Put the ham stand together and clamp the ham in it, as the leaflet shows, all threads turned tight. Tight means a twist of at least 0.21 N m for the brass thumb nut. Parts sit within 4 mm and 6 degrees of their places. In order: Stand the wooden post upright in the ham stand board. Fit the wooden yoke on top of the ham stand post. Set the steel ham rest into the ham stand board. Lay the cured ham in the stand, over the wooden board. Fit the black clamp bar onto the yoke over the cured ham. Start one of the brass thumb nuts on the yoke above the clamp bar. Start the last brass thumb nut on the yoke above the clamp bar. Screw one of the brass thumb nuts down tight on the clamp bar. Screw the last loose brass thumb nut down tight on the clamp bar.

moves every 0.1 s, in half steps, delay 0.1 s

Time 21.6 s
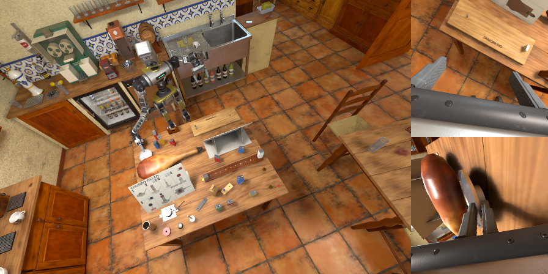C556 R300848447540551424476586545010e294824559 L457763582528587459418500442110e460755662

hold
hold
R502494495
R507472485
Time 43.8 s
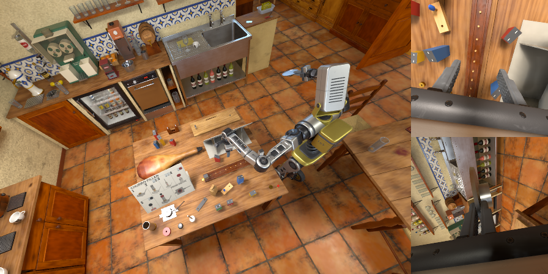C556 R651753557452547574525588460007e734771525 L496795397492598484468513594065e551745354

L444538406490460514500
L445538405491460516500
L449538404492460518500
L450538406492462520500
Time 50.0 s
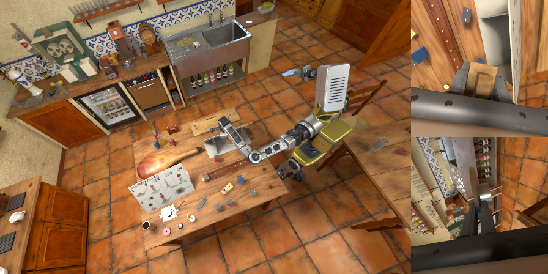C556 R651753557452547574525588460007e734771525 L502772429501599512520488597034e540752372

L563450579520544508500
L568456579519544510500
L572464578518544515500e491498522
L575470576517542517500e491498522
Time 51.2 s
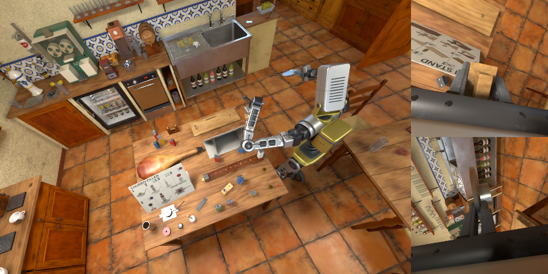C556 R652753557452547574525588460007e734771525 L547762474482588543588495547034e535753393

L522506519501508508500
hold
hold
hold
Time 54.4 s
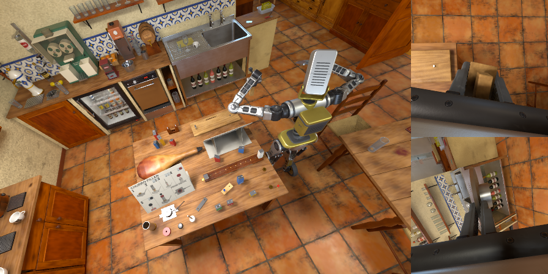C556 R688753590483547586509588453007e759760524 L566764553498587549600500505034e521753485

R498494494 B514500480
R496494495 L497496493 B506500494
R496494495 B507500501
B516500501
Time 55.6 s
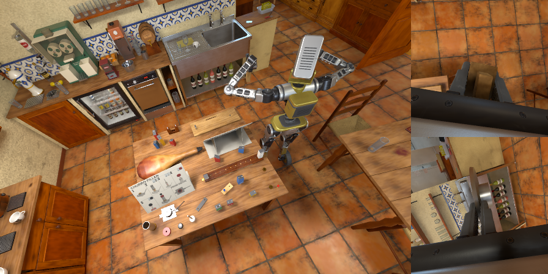C556 R685753628486547587507588453007e755761559 L562764596499587550600500502034e515753526

R500498500 B571500500
B571500500
B570500500
B568500500
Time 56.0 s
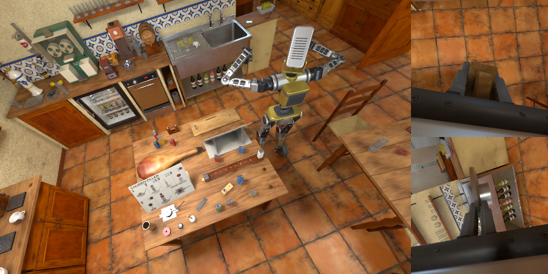C556 R681753659486547587507588453007e750761588 L557764626499587550600500502034e510753556

B564500501
B559500501
B554500500
B547500500
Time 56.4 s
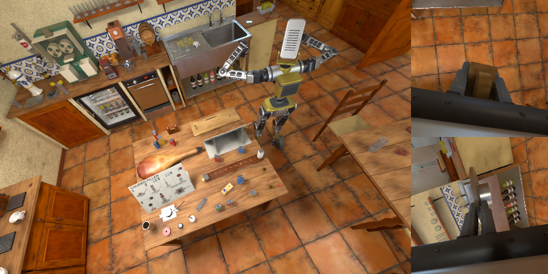C556 R676753688486547587507588453007e745761621 L552764655499587550600500502034e505753588

B540500500
B531500500
B523500500
B513500500
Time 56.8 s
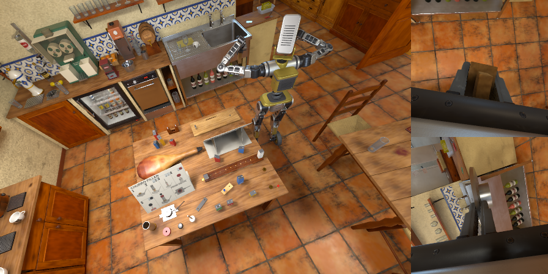C556 R673753702486547587507588453007e742761635 L550764669499587550600500502034e503753602

B505500501
B503500504
B506500509
B511500515
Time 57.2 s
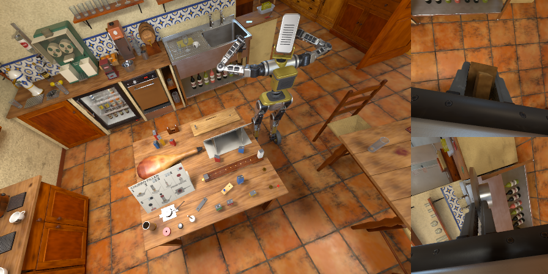C556 R672753704485547587508588454007e741761639 L549763670498587550600500504034e502753603

B516500521
R498498501 B520501526
B524501532
L497500499 B528501537
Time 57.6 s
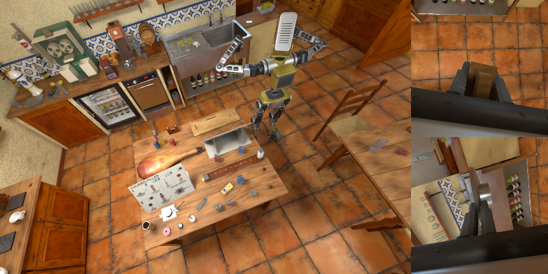C556 R660753715478547585511588454007e734761655 L540764671495587550599500511034e498753601

B531501543
R498498501 B534501548
B538502553
B542502557
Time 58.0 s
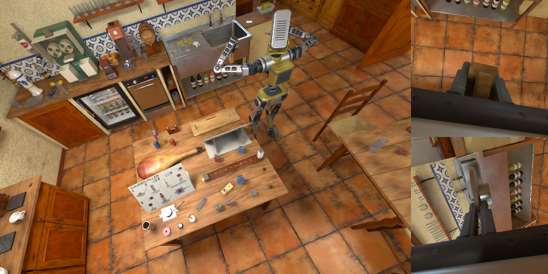C556 R636753732467547582518588456007e718761683 L524764672488587548597500525034e493753597

B545503561
B547503566
R499496498 L499498496 B550503570
B552503573
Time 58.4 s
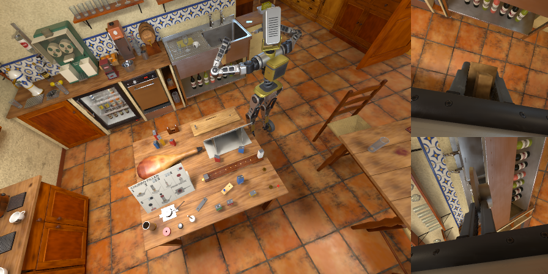C556 R605753748453547575525588460007e698761709 L504764670480587546591500541034e487753592

B555504575
B557504578
B559504581
B560505583
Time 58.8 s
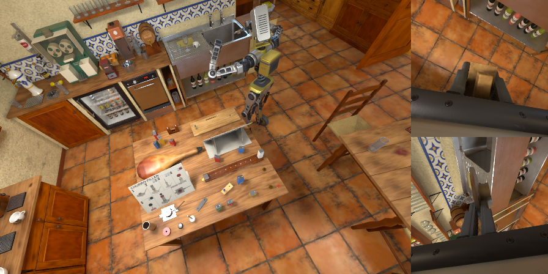C556 R553753762436547560534588467007e648761751 L476764661469587539578500563034e479753579

B561505585
R499496496 B562505586
B562505587
B563505588
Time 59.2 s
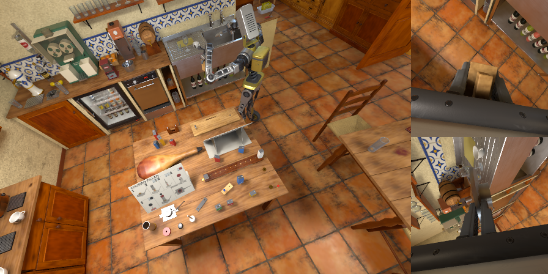C556 R500753762423547542541588477007e595761776 L451764645460587530560500580034e474753566

B563505588
B563505587
B562505586
B562505586
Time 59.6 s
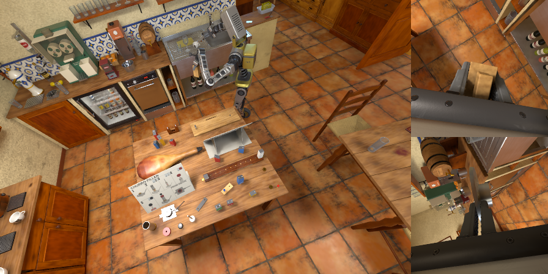C556 R454753751415547524546588487007e550761785 L433764625454587520540500592034e474753556

B561505584
B559505582
B557504580
B556504578
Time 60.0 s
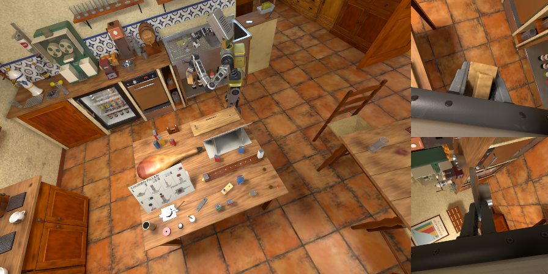C556 R403753723412547499547588500007e479761781 L418764597451587507513500599034e476753540

R503496501501500502500 B554503575
B552503571
B549503567
B546503564
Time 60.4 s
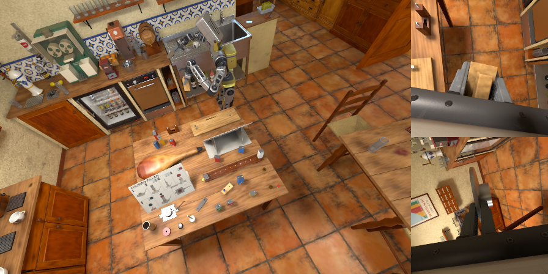C556 R370753694414548481546588510007e432761766 L411764573450587496492500600034e481753529

R504496499 B543502560
B540502555
L501498502 B536502550
B533502546
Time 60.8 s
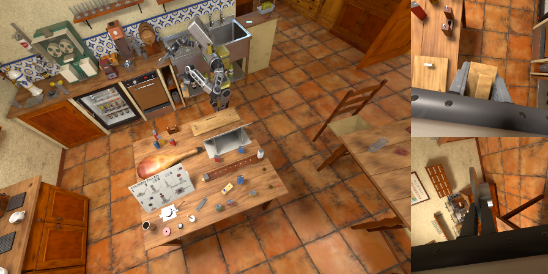C556 R352753669418548468544588517007e406761752 L410764555452587489477500597034e485753524

B529501541
R503496503 B525500535
L501498502 B521500529
B517500524
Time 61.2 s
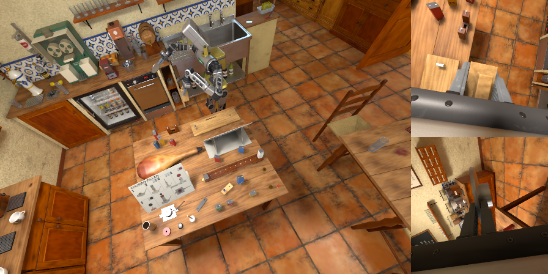C556 R340753648422548459542588522007e383761736 L411764542453587483466500594034e489753519

B513501519
B509500513
R501496504 L501498502 B505500506
hold
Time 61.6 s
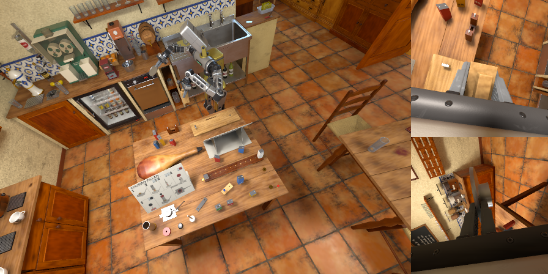C556 R336753638424548455541588524007e372761727 L412764536454587481461500592034e491753517

hold
hold
hold
hold
L498510494506488498500
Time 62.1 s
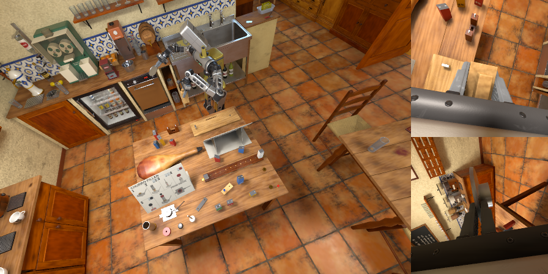C556 R336753639424547455541588524007e372761727 L412764536454587481461500592034e491753516

L496526489514474497500
L496546482521458494500
L500560477522446492500
L507568474520440490500
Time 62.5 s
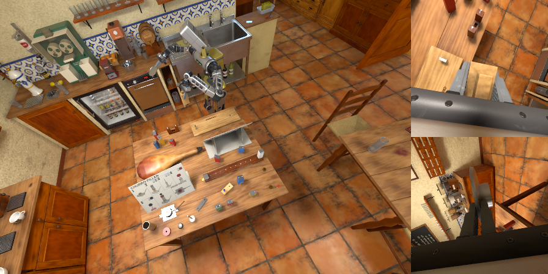C556 R336753639424547455541588524007e372761727 L411771533462590481441492580034e489756517

L514572475515440490500
L519574476509440490500
L523574475505440490500
L524572474501440491500
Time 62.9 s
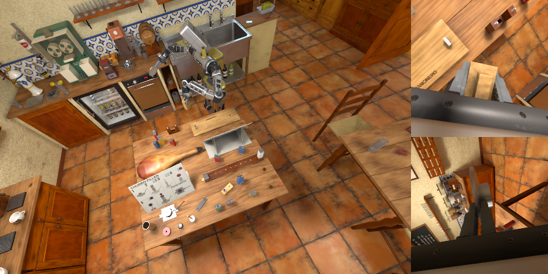C556 R336753639424547455541588524007e372761727 L414787528478595476412491546034e489761517

L526572473497440491500
L526570471493442492500
L525566469491444493500
L525562469489446493500
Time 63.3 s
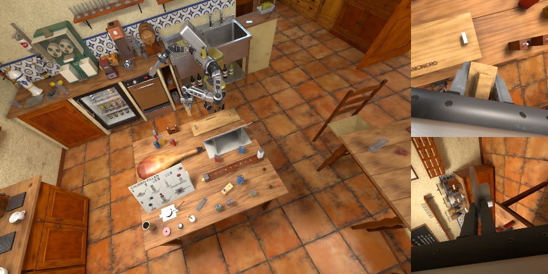C556 R336753639424547455541588524007e372761727 L419802521496595468400497504034e488766518

L523558470487448494500e486510503
L516546475488458496500e489498500
L510530481490472497500
L507514491496486500500
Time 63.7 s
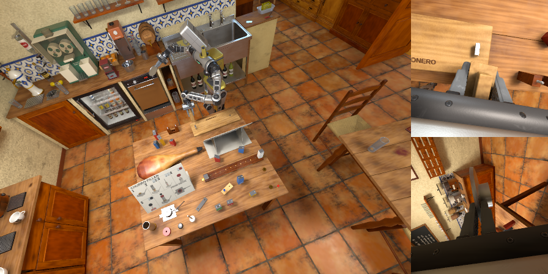C556 R336753639424547455541588524007e372761727 L423813516511592461404500473034e486768518

hold
hold
L500498500500500500500
L501498497
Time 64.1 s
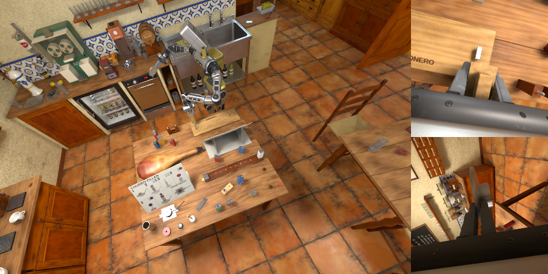C556 R336753639424547455541588524007e372761727 L423815515514591460406500467034e486768518

L506498483
L513500465
L518502451
L520506446498500501500
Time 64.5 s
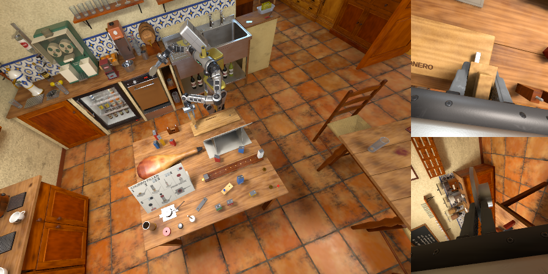C556 R336753639424547455541588524007e372761727 L426815508514591460406500467034e489767518

L516510456
L509516473
L505518490499500498500
L501518497
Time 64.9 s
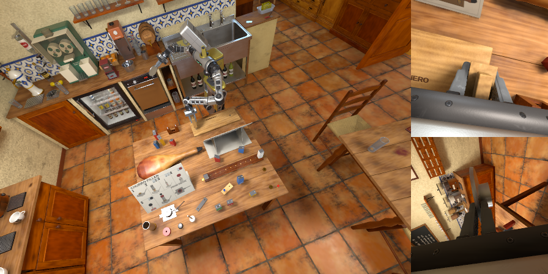C556 R336753639424547455541588524007e372761727 L428819501514590460406500466034e492767518

L501518502
L501520502
L500524500
L500526500
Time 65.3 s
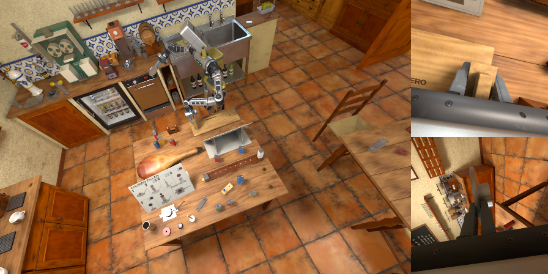C556 R336753639424547455541588524007e372761727 L428823502515590459406500467034e492768518

L500526500
L501524502
L501514502
hold
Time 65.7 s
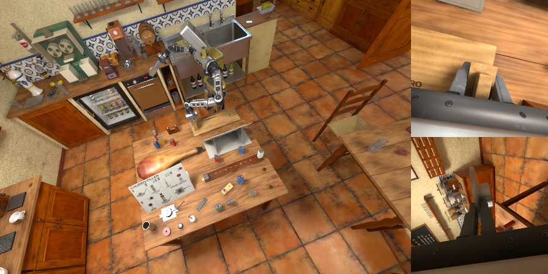C556 R336753639424547455541588524007e372761727 L428828501514590459406500466034e492770519

hold
L500502500500500500523
hold
L500502500
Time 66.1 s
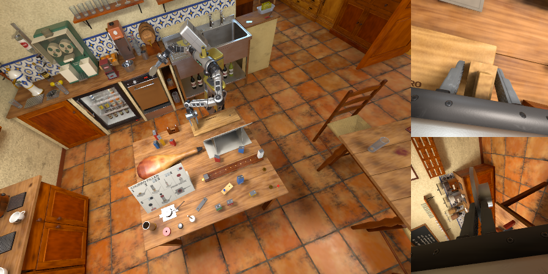C556 R336753639424547455541588524007e372761727 L428828502514590459406500467057e492770519

hold
L498488505
L495466515
L492444524
L490430531
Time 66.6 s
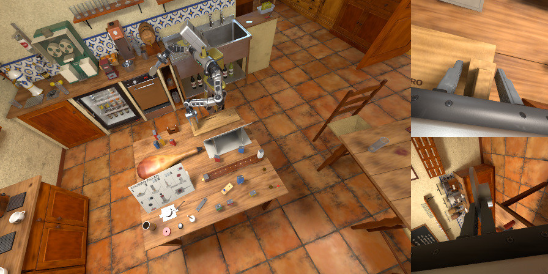C556 R336753639424547455541588524007e372761727 L427824504514590459406500467057e491769518

L485418533503504501500
L481410535503514503500
L476412528506528504500e493466494
L471420519507544508500
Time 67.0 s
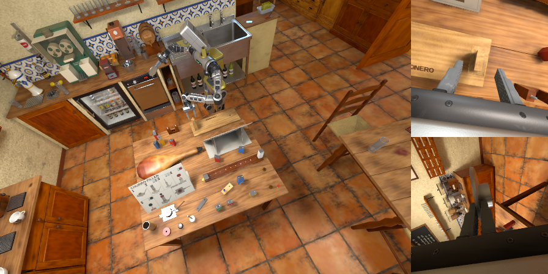C556 R336753639424547455541588524007e372761727 L424808510511591460404499471057e488766518

L464438511507554508508
L459460505505558509500
L456486497503558509500
L454508491499560509500
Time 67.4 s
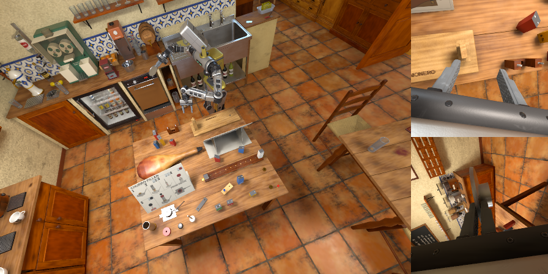C556 R336753639424547455541588524007e372761727 L417795513492593463400494507065e490760517

L450530487496564508500
L446550482496564506500
L444568480493566505500
L441582484489568504500
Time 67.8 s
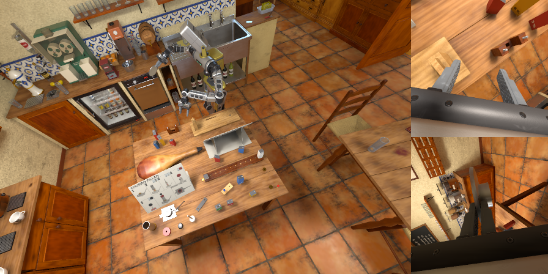C556 R336753639424547455541588524007e372761727 L404802510470591472417490555065e492763517

L438588487487568505500
L434588495486570503500
L441576503485564501500
L455554510487550500500
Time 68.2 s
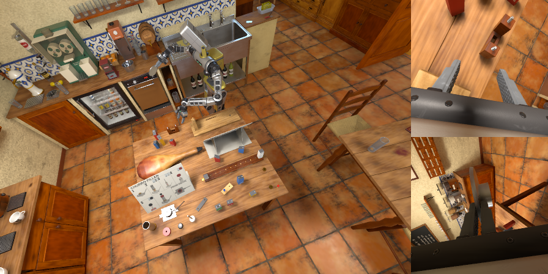C556 R336753639424547455541588524007e372761727 L391820508456588483455495589065e486770519

L472532510492530501500
L488514507496514500500
hold
hold
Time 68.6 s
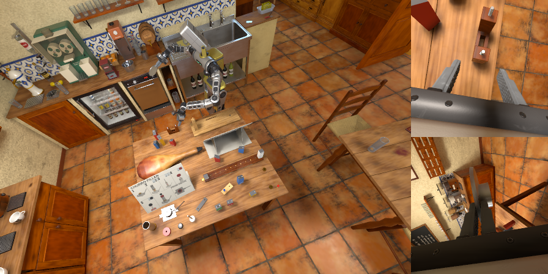C556 R336753639424547455541588524007e372761727 L386826509454588487474500596065e483772520

hold
hold
L490518497
L479538495501498502500
L472556493e467518510
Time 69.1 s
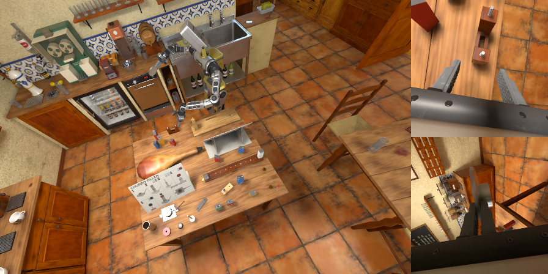C556 R336753639424547455541588524007e372761727 L384829509453588487473500596065e481774521

L469560490
L467558491
L469556492
L476544494
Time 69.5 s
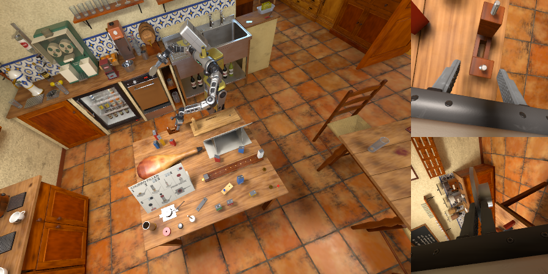C556 R336753639424547455541588524007e372761727 L377842507453588487473499596065e472779524

L485530495
L493516498
hold
hold
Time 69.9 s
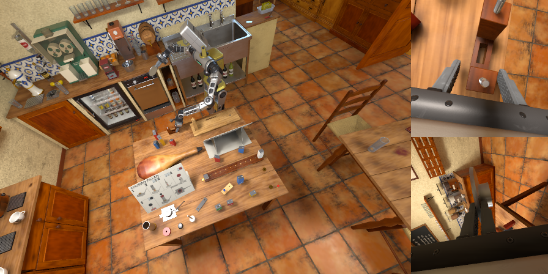C556 R336753639424547455541588524007e372761727 L374846507453587487473500596065e469781526

L502500499500500500460
L501500497500500500460
L501500497500500500460
L500500500500500500467
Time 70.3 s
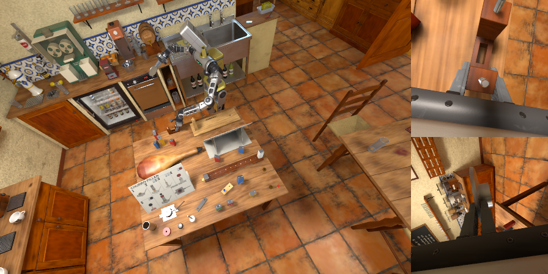C556 R336753639424547455541588524007e372761727 L375846506453587487473500596034e469781526

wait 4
L501498502
hold
hold
hold
L500476500
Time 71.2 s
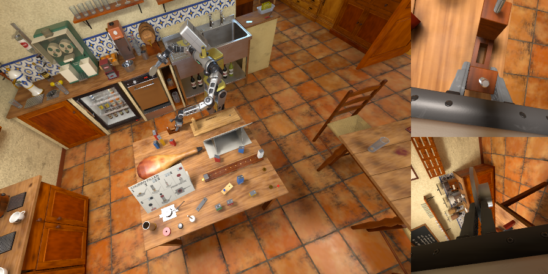C556 R336753639424547455541588524007e372761727 L375846507453587487473500596034e469781526

L502448499499500498500
L504422494502492493500
L512408487505482485500
L525402482508468480500
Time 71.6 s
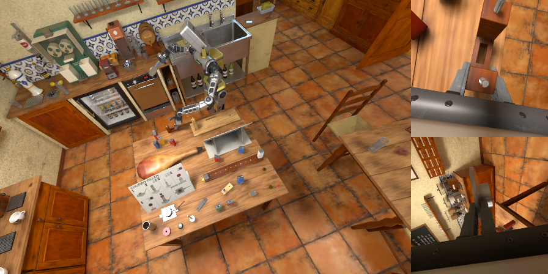C556 R336753639424547455541588524007e372761727 L375837506456589486471500596034e470777524

L541406483508454480500
L553416489504442483500
L562424494501438487500
L566436499499434492500
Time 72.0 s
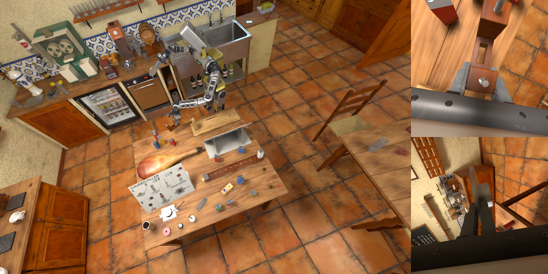C556 R336753639424547455541588524007e372761727 L384816503476595478438502578034e470766521

L565444503496432495500
L565452508492432496500
L562456511489432500500
L558464513488430502500
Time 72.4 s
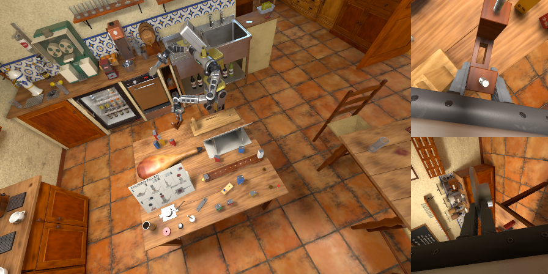C556 R336753639424547455541588524007e372761727 L398804504492594467409507540034e474762519

L554468514487430505500
L549470516485430506500e501480497
L545474517483434506500e497466497
L533480515485446506500e495466498
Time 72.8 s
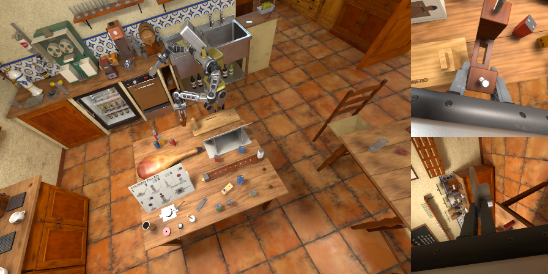C556 R336753639424547455541588524007e372761727 L409798507508590457401504490034e475758518

L524488512489462504500e496476500
L511494507494480502500e498490501
Re501498504 Le497496503
L500500500500498500500
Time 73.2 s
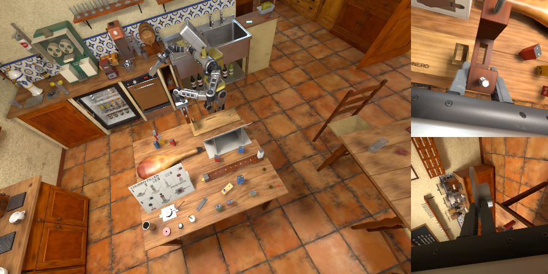C556 R336753639424547455541588524007e372760727 L413795509516588454406500467034e474755518

L500498500
hold
hold
hold
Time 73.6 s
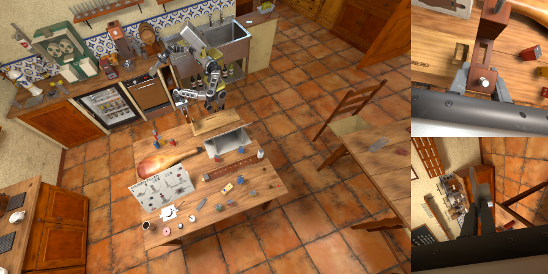C556 R336753639424547455541588524007e372761727 L413795509516588455406500466034e474755518

L517504506e516494496
L536508512e533482492
L549510518e546478491
Re502496506 L550512520e545478494
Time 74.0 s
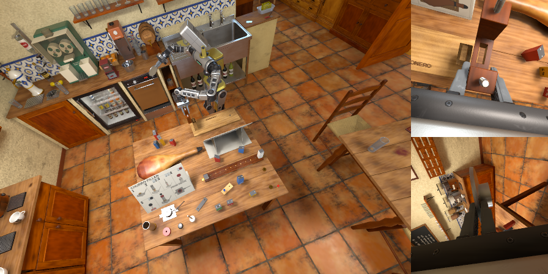C556 R336753639424547455541588524007e372761727 L418797510516587454406500466034e480752517

L535516513e533482496
L517520506e516492498
R500498500 L505518502
L501518502
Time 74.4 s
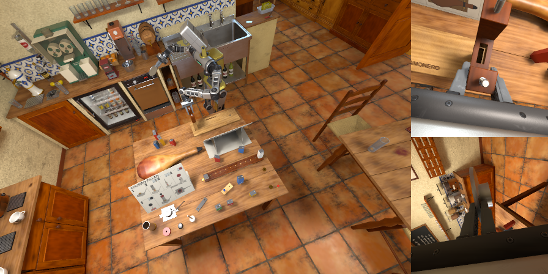C556 R336753639424547455541588524007e372760727 L424800513516588454406500466034e484750517

L500520500
L500524500
L500524500501500502500
L501522502
